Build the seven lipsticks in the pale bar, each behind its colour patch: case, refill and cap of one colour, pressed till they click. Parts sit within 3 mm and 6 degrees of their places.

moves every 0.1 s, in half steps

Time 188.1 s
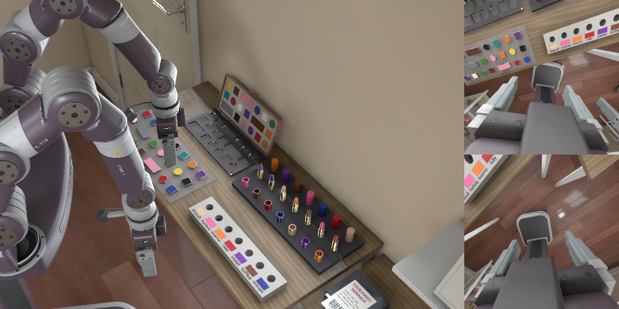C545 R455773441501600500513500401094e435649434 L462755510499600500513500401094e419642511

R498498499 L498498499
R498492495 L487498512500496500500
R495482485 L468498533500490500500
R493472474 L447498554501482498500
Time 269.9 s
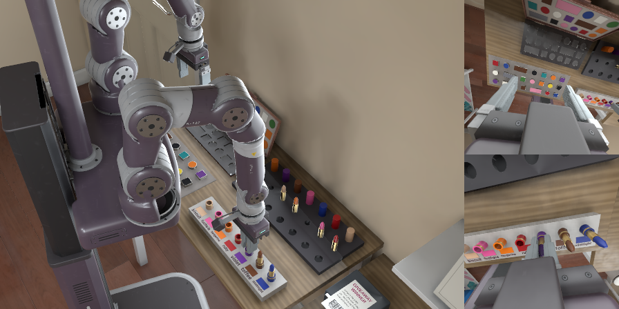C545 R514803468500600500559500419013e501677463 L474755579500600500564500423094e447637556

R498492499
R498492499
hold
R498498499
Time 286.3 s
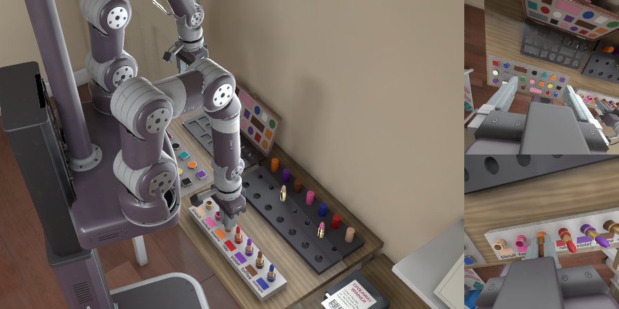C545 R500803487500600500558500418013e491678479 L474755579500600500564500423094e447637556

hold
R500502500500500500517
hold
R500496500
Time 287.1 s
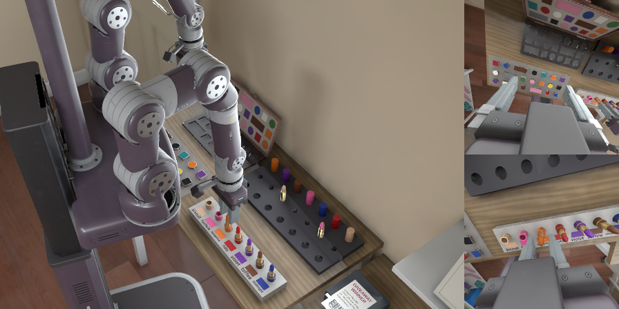C545 R501793488500600500558500418030e488670476 L474755579500600500564500423094e447637556

R551438496e505456476
R579458494e531476482 Le502498501
R595480494
R600494492
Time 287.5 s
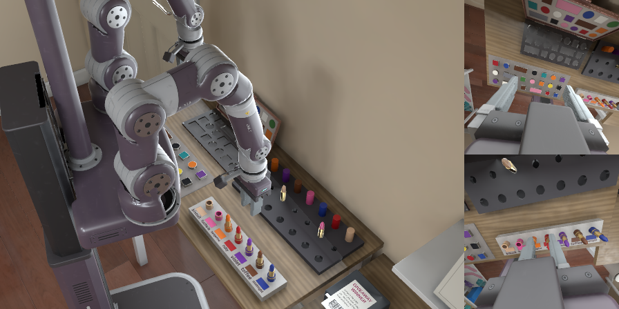C545 R518785487499600501558501418030e492664472 L474755579500600500564500423094e447637556

R602502492
R602506492
R602510492499498497500
R600512492
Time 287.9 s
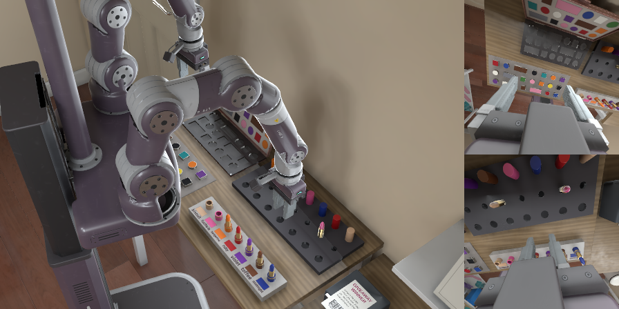C545 R539787485499600500558500419030e504670470 L474755579500600500564500423094e447637556

R599514493
R595516492
R585518492501500498500
R569518494
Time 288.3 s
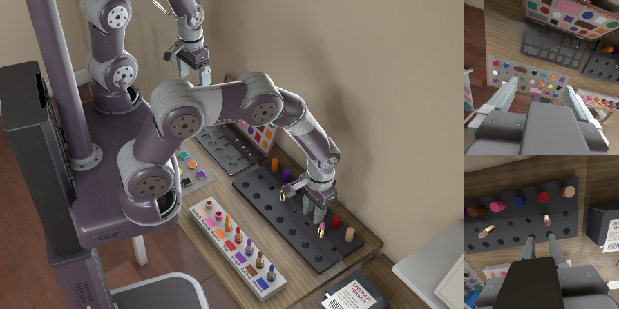C545 R558790484499600500558501419030e515679469 L474755579500600500564500423094e447637556

R546520497
R527520496
R511514498
R504504500
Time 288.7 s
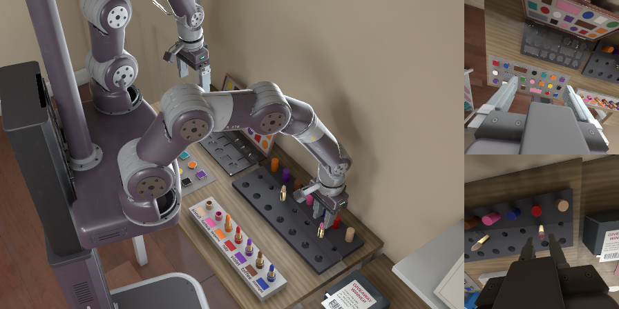C545 R563794483500600500558500419030e519685469 L474755579500600500564500423094e447637556

hold
hold
R498524499
R498548499
R498556499
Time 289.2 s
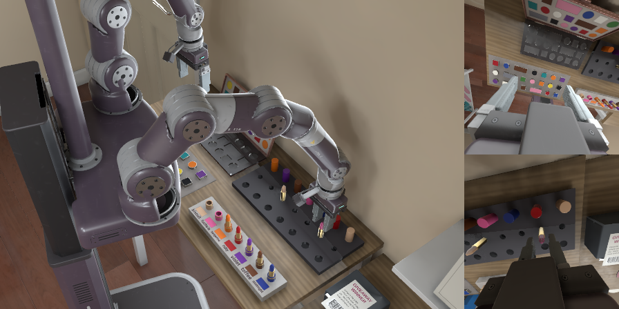C545 R563799483500600500558500419030e521689470 L474755579500600500564500423094e447637556

R498548499
R496528499
hold
hold
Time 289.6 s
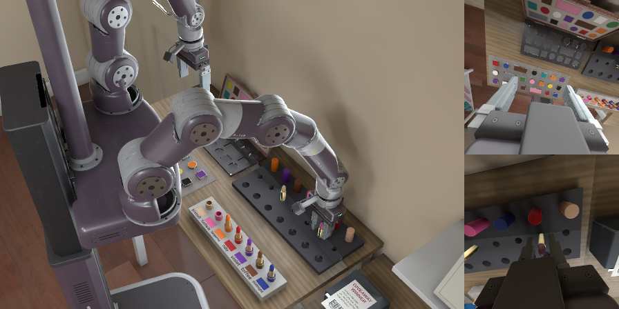C545 R563806483500600500558500419030e522694470 L474755579500600500564500423094e447637556

R498498499
R500500500500500500470
hold
hold
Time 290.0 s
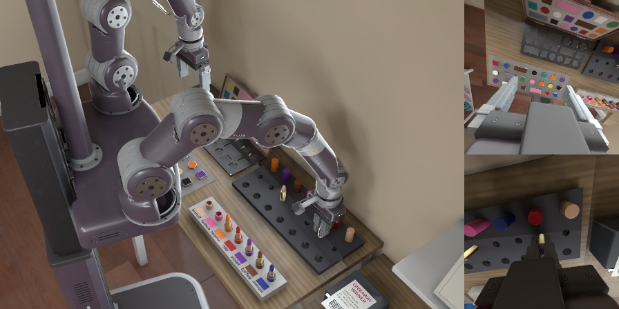C545 R564806483500600500558500419013e522695470 L474755579500600500564500423094e447637556

hold
R498496499
R498482499
R496466500
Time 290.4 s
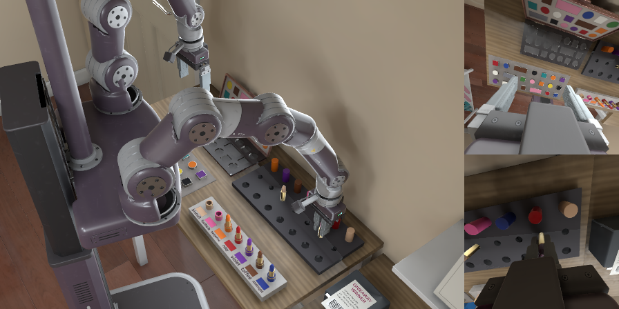C545 R563804483500600500558500419013e522693470 L474755579500600500564500423094e447637556

R480452503
R457450505
R429458511
R407470518
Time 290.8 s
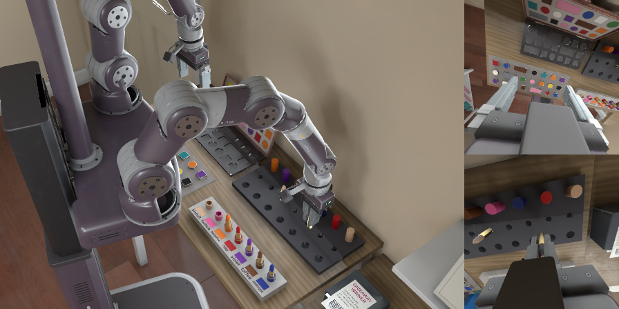C545 R553795485501600500558500419013e516683471 L474755579500600500564500423094e447637556

R396478520
R392484518
R392488518
R391492520e442472516
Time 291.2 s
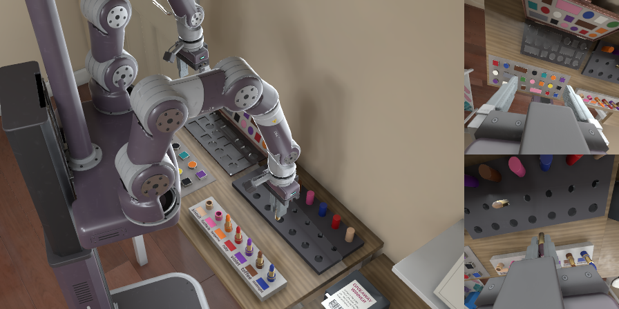C545 R531792490501600500558499419013e505673474 L474755579500600500564500423094e447637556

R390494519499502502500e440478517
R390494517
R390496517
R392500518
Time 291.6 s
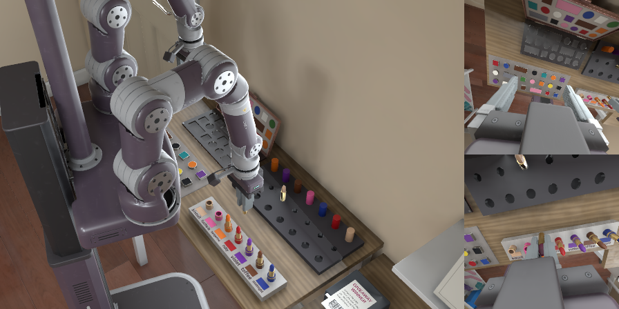C545 R508791494501600499557499418013e492669478 L474755579500600500564500423094e447637556

R405504517
R424508513
R446514507
R466518504
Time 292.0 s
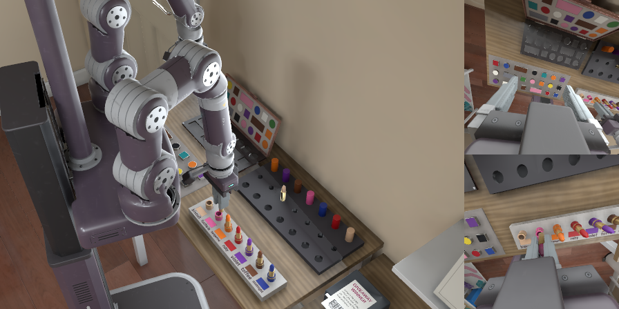C545 R494793497500600500557500418013e484669483 L474755579500600500564500423094e447637556

R482514502
hold
hold
hold
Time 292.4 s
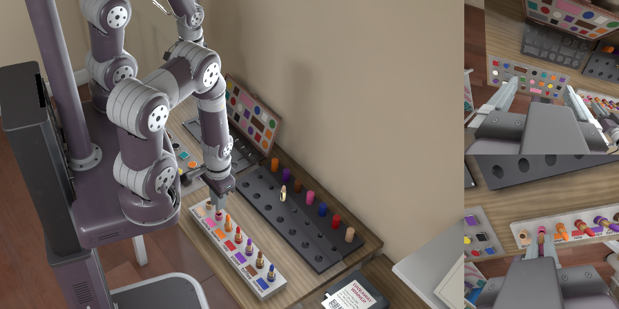C545 R493795497500600500557500418013e483670484 L474755579500600500564500423094e447637556

R500504500
R500510500
R499520497
R499530497
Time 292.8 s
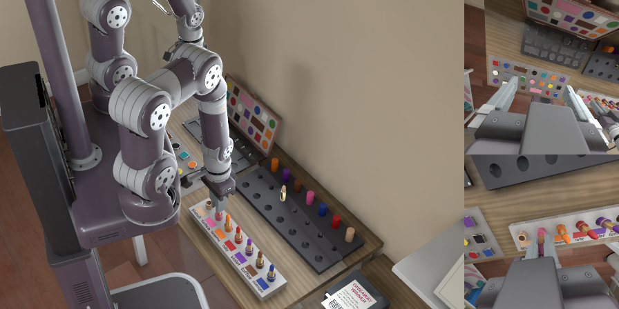C545 R493798497500600500558500418013e484672485 L474755579500600500564500423094e447637556

R499540497e504538506 Le502500501
R499540497e500542500 Le504500501
R500526500e499526502
R499514497e500514504
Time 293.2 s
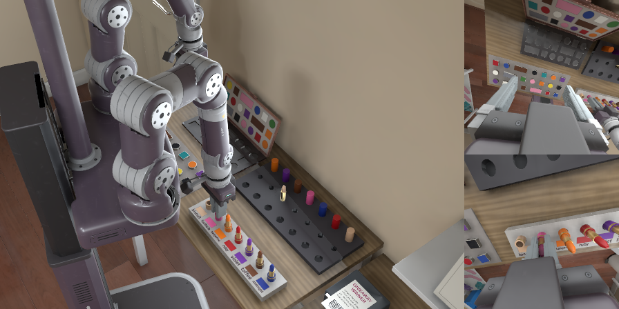C545 R493803498500600500558500418013e485678486 L473755579500600500564500423094e447637557

R499500497e497500497
R499486497 Le497502497
R499484497
hold
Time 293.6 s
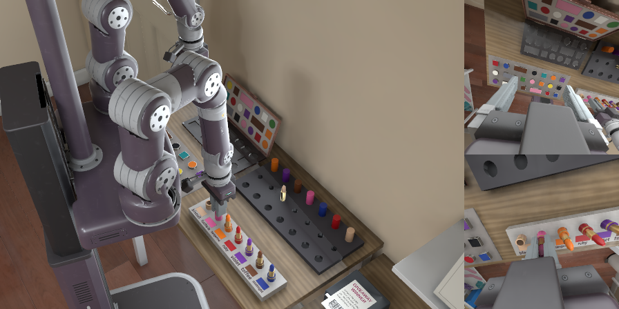C545 R493801497500600500558500418013e484677484 L474755579500600500564500423094e447637556

hold
hold
R499506497
R499514497
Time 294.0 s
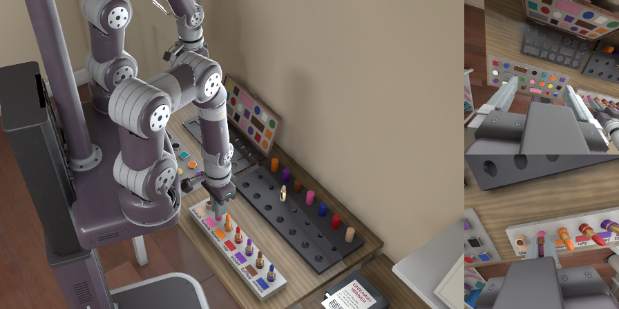C545 R493802497500600500558500418013e484677485 L474755579500600500564500423094e447637556

hold
hold
hold
R496500499500500500517
hold
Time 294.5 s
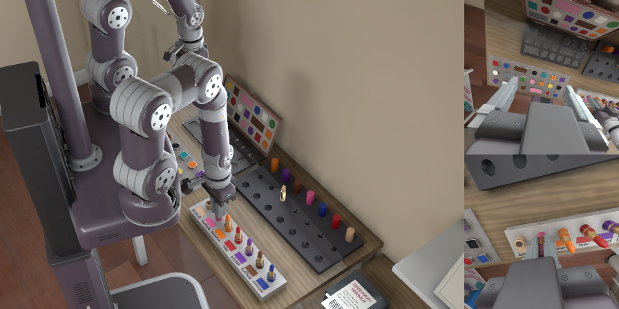C545 R493803497500600500558500418021e484678485 L474755579500600500564500423094e447637556

R498498499
hold
R504496500
R521490508
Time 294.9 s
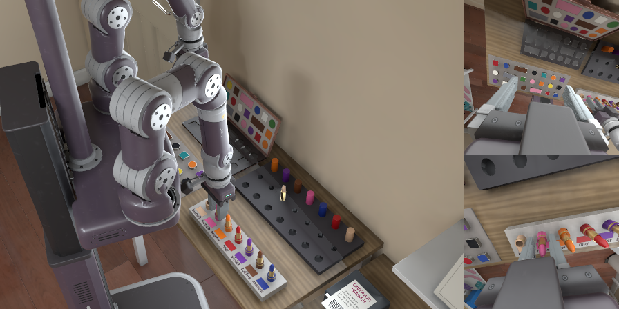C545 R493803497500600500558500418030e484678485 L474755579500600500564500423094e447637556

R543482517
R565480525
R583478534
R592478538
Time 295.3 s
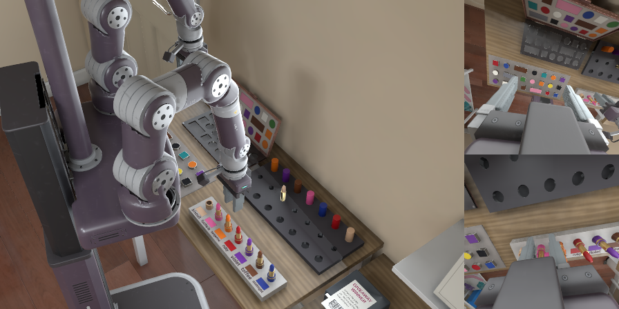C545 R506799503499600500557500418030e490677485 L474755579500600500564500423094e447637556

R596476540
R598478540501498498500
R596478540
R585484535
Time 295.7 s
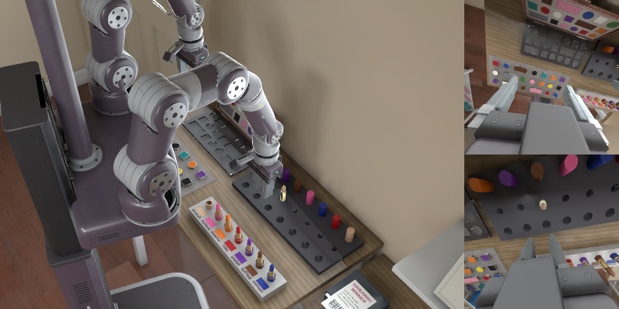C545 R527794511499600500558500419030e499679486 L474755579500600500564500423094e447637556

R570490529
R552498520
R535502514
R517504507
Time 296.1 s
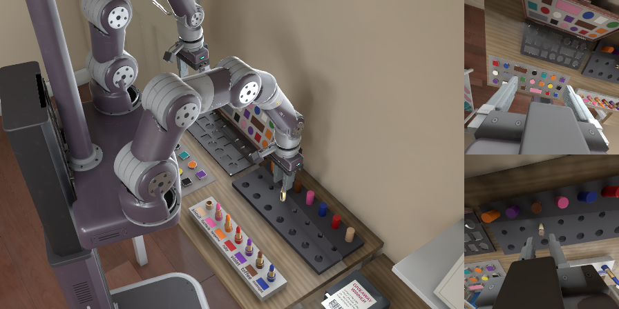C545 R539794516500600500558500419030e505683488 L474755579500600500564500423094e447637556

hold
hold
hold
hold
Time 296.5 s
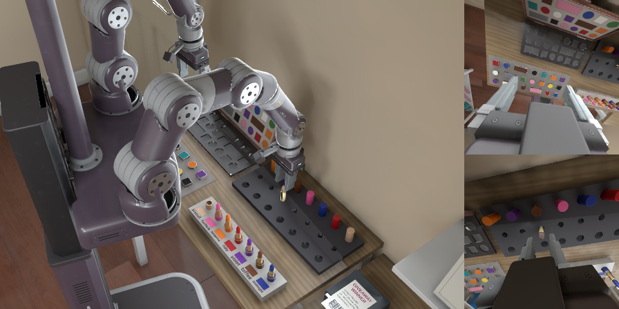C545 R540794516500600500558500419030e505684488 L474755579500600500564500423094e447637556

R498524499
R498548499
R496556499
R498548499
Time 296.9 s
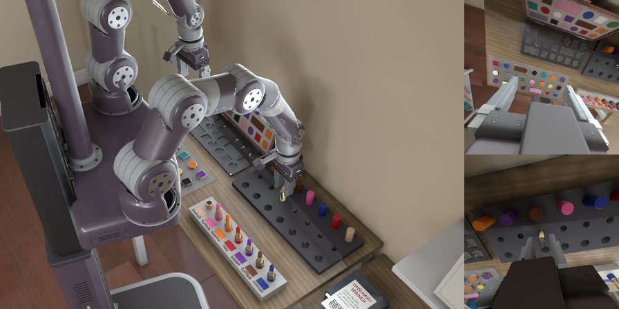C545 R539802516500600500558500419030e507690490 L474755579500600500564500423094e447637556

R499528497
R499508497
hold
hold
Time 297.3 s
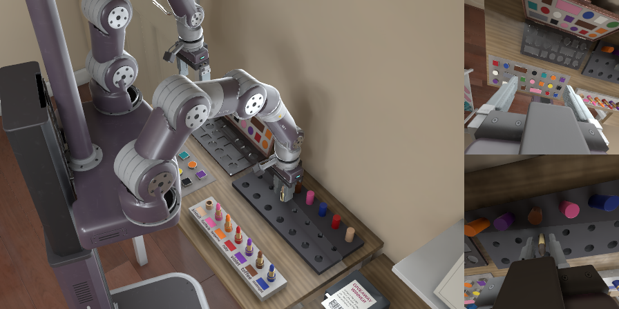C545 R539806516500600500558500419030e507693490 L474755579500600500564500423094e447637556

R498498499500500500470
hold
hold
hold
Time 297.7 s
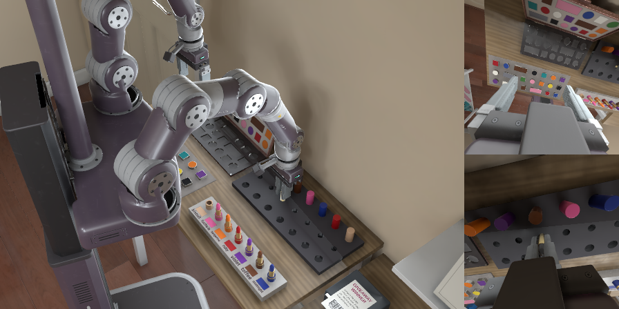C545 R539806517500600500558500419013e507693490 L474755579500600500564500423094e447637556

R499496497
R499482497
R494466498500498500500
R474458494500494500500
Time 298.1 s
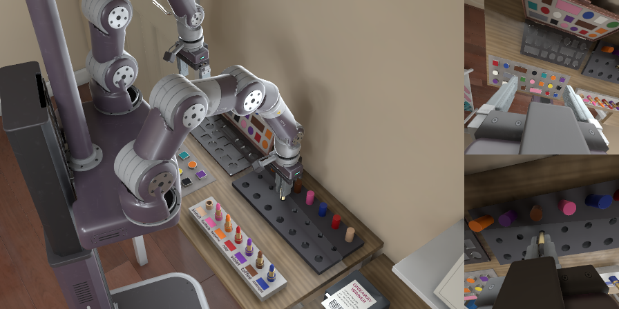C545 R539801517500600500559500419013e506690490 L474755579500600500564500423094e447637556

R450460489500488500500
R430470486499478502500
R420480484499468502500
R425488484499464502500
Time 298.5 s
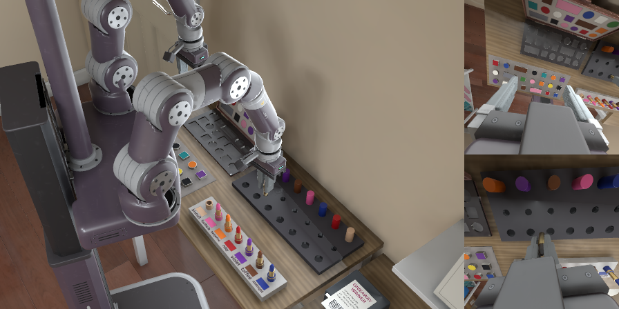C545 R524796514501600500573500431013e499681488 L474755579500600500564500423094e447637556

R432492487499462502500
R437494486499462502500
R439494487500462500500
R439494487502462501500e464486493 Le502500501
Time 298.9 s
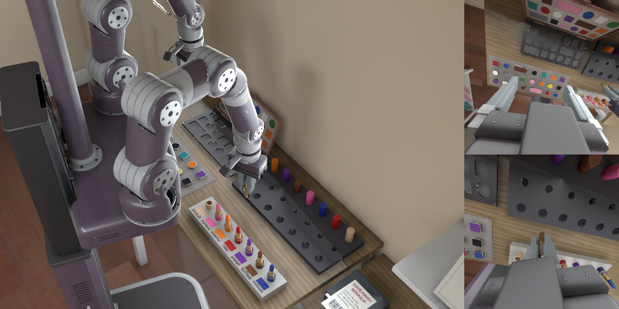C545 R511795512501600500589499454013e491676488 L474755579500600500564500423094e447637556

R436494488501462503500
R432494487499462502500
R429494485500464500500
R427496484500470500500
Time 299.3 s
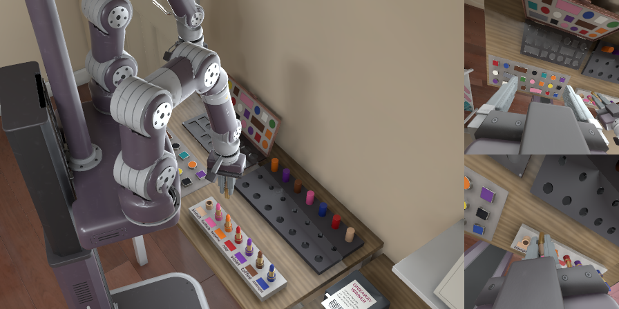C545 R497794509501600500598499479013e483673487 L474755579500600500564500423094e447637556

R429500485499476502500
R444504489499486502500
R461506491
R479504494
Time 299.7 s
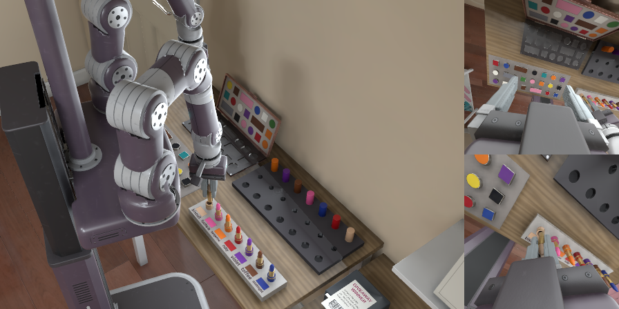C545 R486795507500600499599500487013e477672488 L474755579500600500564500423094e447637556

R493502497502500501500
R500500500
hold
hold
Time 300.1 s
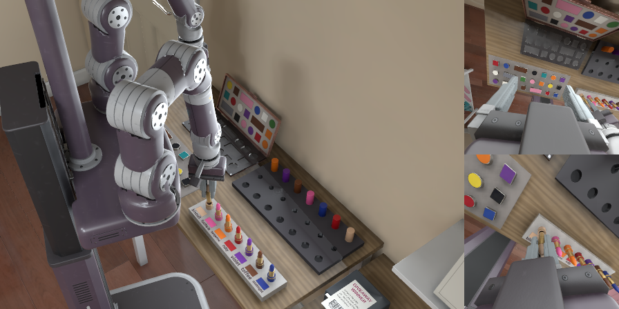C545 R486795507500600500599500487013e477672488 L474755579500600500564500423094e447637556

R499504497
R499510497
R499522497
R499532497
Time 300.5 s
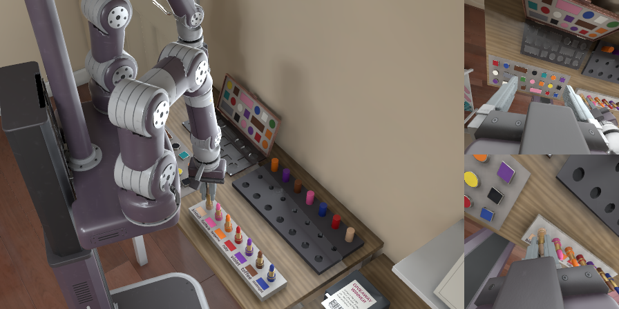C545 R486798507500600500599500487013e477674489 L474755579500600500564500423094e447637556

R499540497
R501540498
R501524498
hold
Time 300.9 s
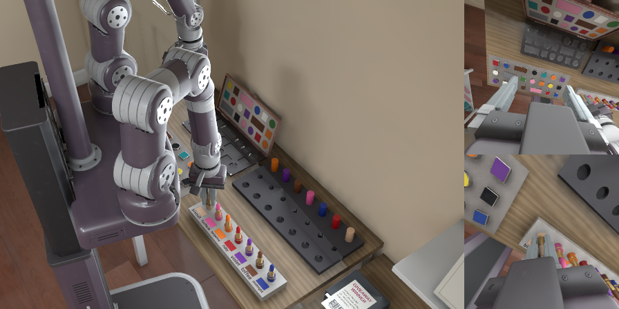C545 R486803507500600501599500487013e479679492 L473755579500600500564500423094e447637556

R500500496
R499488497
R499486497
hold
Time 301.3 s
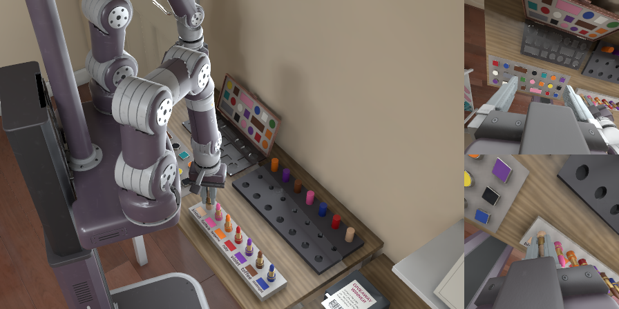C545 R486802507500600500599500487013e478677491 L474755579500600500564500423094e447637556

hold
hold
R499506497
R499512497
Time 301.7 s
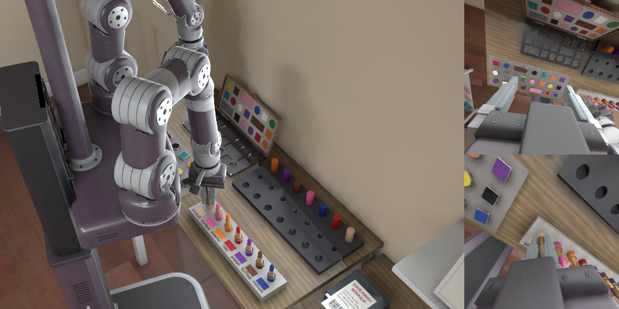C545 R486802507500600500599500487013e478678491 L474755579500600500564500423094e447637556

R499510497
hold
hold
R499500497500500500521
R498496499
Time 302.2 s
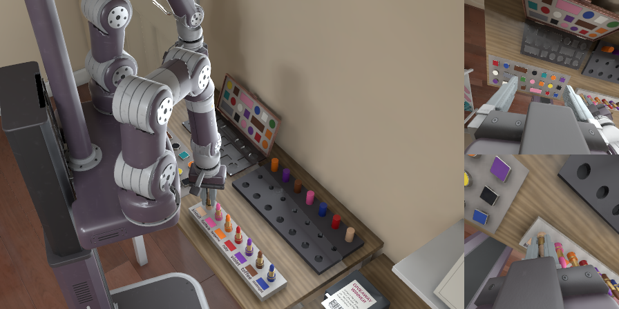C545 R486803507500600500599500487028e478678491 L474755579500600500564500423094e447637556

R499476497
R501452498
R504430500
R513422499e489442457
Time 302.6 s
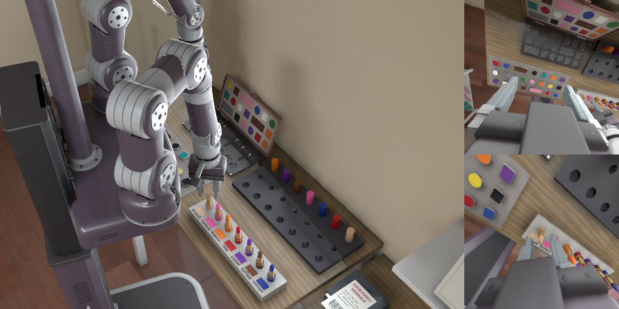C545 R487792507500600501599500487034e477671488 L474755579500600500564500423094e447637556

R546440497499506502500
R579468494497514501500
R599492493498522499500
R604504493498528499500
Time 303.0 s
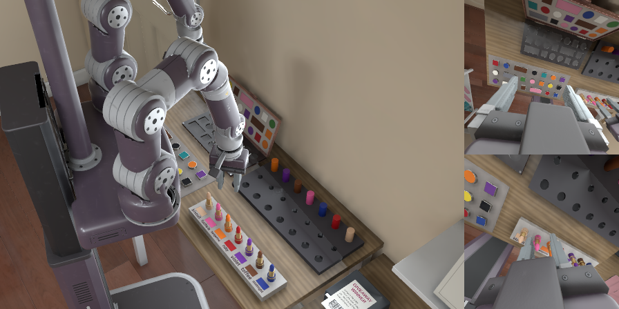C545 R503786506500600500597500476034e483667482 L474755579500600500564500423094e447637557

R599510493500532500500
R595512494501534498500
R588514494499536497500
R586514495499536497500
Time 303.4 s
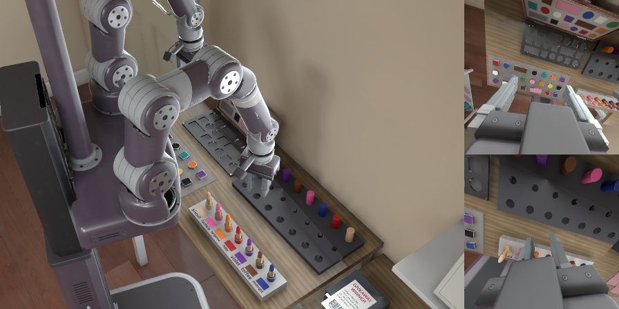C545 R522789505499600500588501453034e494672482 L474755579500600500564500423094e447637557

R584514494499536497500
R585514492499536497500
R588516494501536498500
R593516493501534498500
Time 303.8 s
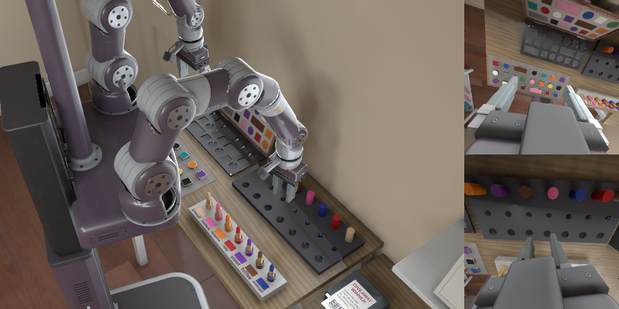C545 R541793504499600500573501432034e505679481 L474755579500600500564500423094e447637556

R597518493499532497500
R597518493499528497500
R588518494501520498500
R575516495501514498500
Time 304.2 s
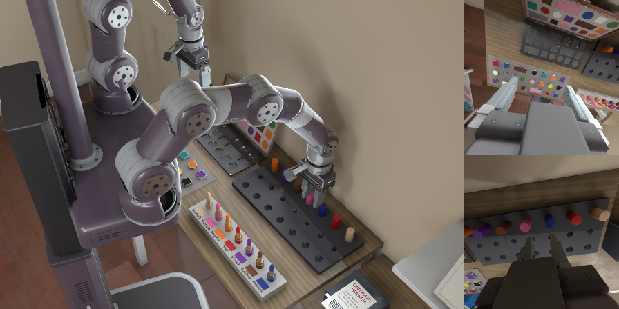C545 R560796503499600500560501420034e516689480 L474755579500600500564500423094e447637556

R555514496
R536510497
R518506498
hold
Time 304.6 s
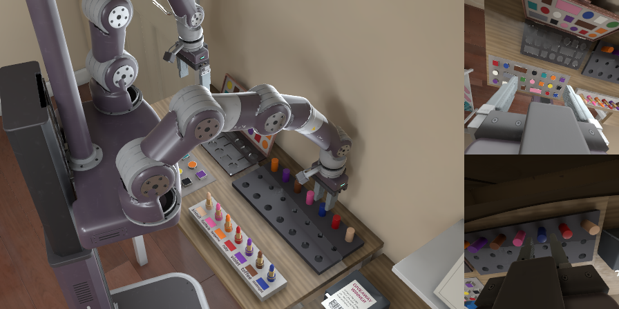C545 R567798503499600500559500419034e520695480 L474755579500600500564500423094e447637556

hold
hold
R499516497
R499532497
R498538499
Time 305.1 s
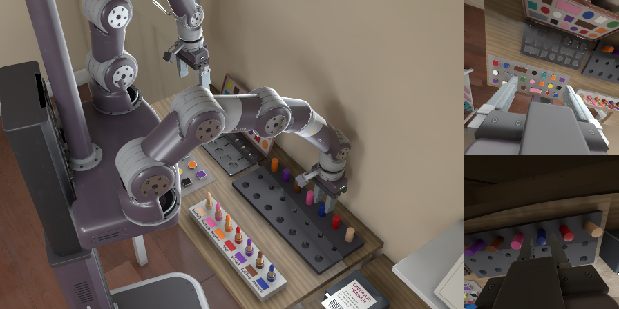C545 R567802502499600500559500419034e521698480 L474755579500600500564500423094e447637556

R498532499
R498518499
hold
hold
hold
